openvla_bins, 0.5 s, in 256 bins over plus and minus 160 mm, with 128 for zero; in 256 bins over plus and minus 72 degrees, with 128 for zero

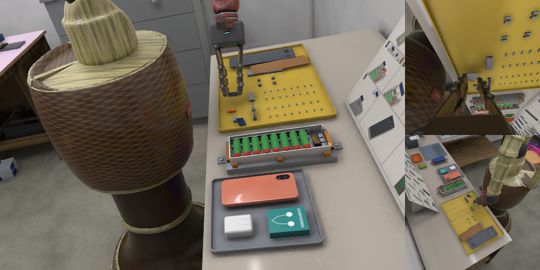R 85 -130 1015, 9 99 10, 97 -7 -23, 25. Camera 1314, -19 -79 -58

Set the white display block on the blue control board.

128 124 128 87 137 145 36
